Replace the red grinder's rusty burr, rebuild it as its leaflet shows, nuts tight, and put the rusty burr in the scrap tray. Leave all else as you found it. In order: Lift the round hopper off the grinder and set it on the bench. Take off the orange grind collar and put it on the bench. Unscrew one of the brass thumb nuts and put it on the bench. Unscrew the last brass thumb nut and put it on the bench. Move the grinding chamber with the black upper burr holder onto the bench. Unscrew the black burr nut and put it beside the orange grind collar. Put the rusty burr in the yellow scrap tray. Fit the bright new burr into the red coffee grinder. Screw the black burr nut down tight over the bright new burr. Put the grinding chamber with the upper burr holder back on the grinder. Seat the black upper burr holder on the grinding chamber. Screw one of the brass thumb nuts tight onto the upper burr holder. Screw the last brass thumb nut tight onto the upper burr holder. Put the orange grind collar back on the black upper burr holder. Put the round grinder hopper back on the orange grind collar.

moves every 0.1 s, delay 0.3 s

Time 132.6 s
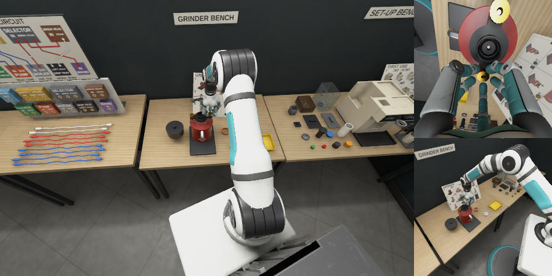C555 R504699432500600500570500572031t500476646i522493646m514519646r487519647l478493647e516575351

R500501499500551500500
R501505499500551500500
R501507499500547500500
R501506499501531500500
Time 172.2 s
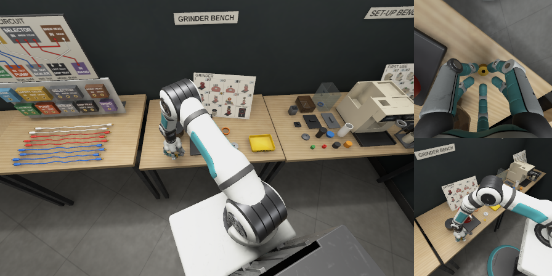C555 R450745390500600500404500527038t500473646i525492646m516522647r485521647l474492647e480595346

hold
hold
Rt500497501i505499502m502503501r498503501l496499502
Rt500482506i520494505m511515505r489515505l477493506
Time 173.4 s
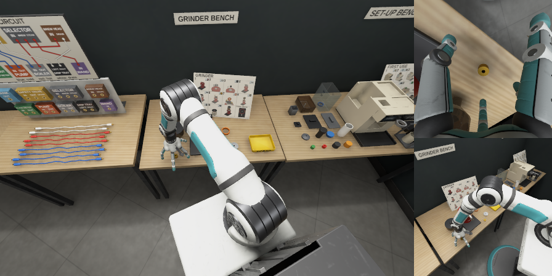C555 R450745390500600500404500527154t500413648i609465633m549567649r450569648l397467637e480595347

R501491500500503500500t500507500m498498500r502497500l497499497
R502477500500507500500t500511500m496495500r504494500
R503461502500512500500t500511500m494492500r506491500
R506447504500517500500t500509499m494492499r506491499
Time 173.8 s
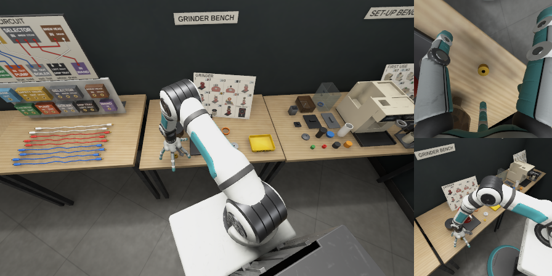C555 R450745390500600500404500527158t500410647i613463629m553573647r447573646l389464631e480595347

R509441508500520500500t500507500m494492500r506492500
R514440512499522500500t500505500m494492500r506492500
R519444518499524500500t500505500m494492500r506492500
R524448524500526500500t500506500m494491500r507491500
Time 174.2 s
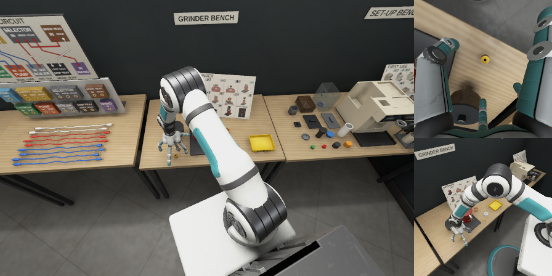C555 R451726392500600500412500547138t500424647i613463629m546563647r455562647l390464632e484583343

R530455529500527500500t500507500m494491500r507491500
R535462534500526500500t500507500m494491500r507491500
R539472538499525500500t500507500m494492500r503496500
R542480542499524500500t500508500m497497500r503496500
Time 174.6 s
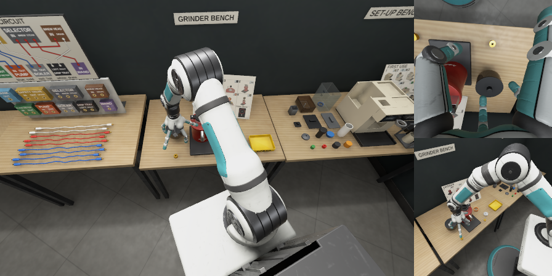C555 R460703401500600500435500576116t500431647i613463629m538553647r462552647l390464632e493568338

R544488543500523499500t500508500m498497500
R543495542501520499500t500498500r501498500
R536503535501517500500t500502499i497501502m496494499r504495499l499500499
R525510523500514500500t500503500i500500501m499500500r500499500l498499498
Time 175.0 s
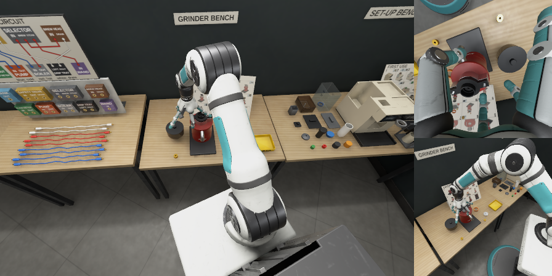C555 R477692418499600499468500595098t500441647i613463629m533545647r467545647l390464632e504566341

R513510511500510500500
R504505503t500503500l496499496
R501500500m501501500l497499497
hold
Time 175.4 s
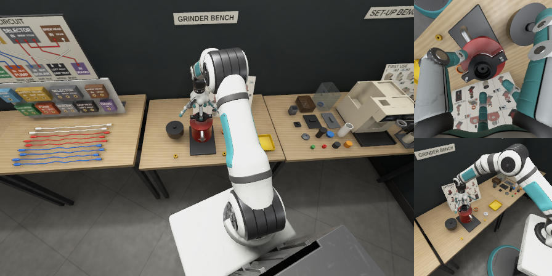C555 R490694431500600499492501600091t500444647i611464630m530542647r469542646l390464632e510573349

hold
hold
R501510499
R502520499
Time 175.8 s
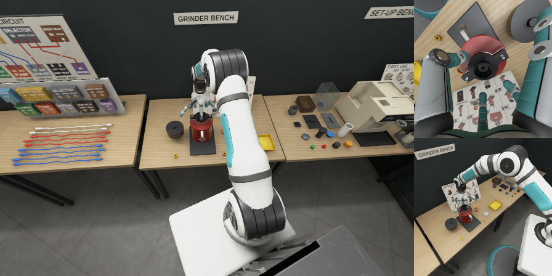C555 R490695432500600500494500600092t500446647i612464629m531544647r468543647l389464631e511575350

R502525499
R501525500501500500500
R501524499
R501520499t500502500m499498500r501499500l499500499
